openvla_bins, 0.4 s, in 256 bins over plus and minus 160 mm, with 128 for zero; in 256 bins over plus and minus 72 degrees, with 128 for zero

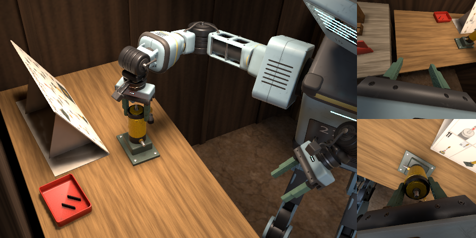R -135 -16 1364, -4 73 68, -94 -26 23, 59. L 264 169 1085, -73 58 37, -16 -67 72, 68. Base. Camera 1078, 4 -73 -68

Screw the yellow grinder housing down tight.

129 128 128 128 128 128 169 128 128 128 128 128 128 158 128 128 128
